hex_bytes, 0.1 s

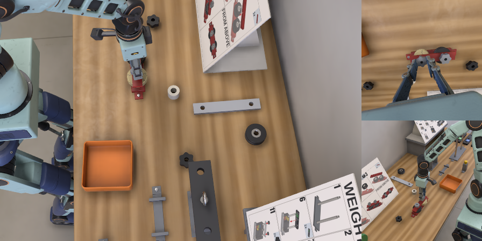R -113 1107 628, 1 100 0, -25 0 97, 29. Base. Camera 1183, 1 92 39, 100 -1 0

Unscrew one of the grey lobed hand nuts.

7FA8027ED80E7FC838B05800800800
